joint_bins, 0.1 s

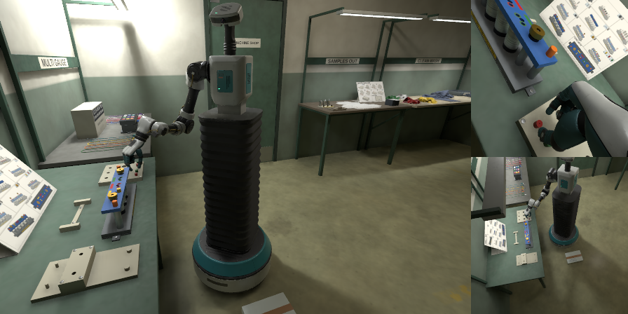R joints -6 21 113 3 -73 31, 411 -356 65, 0 0 -100, 92 -38 0, 13, tips 15 27 124, 15 67 126, 7 43 74, -10 40 66, -22 39 59. Torso joints 459. Base. Camera 1258 470 555, -87 -31 -38, -33 94 0

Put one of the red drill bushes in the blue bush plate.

127 127 125 127 132 128 34 128 128 128 128 128 128 128 128 128 128 128 128 128 128 128 128 128 128 128
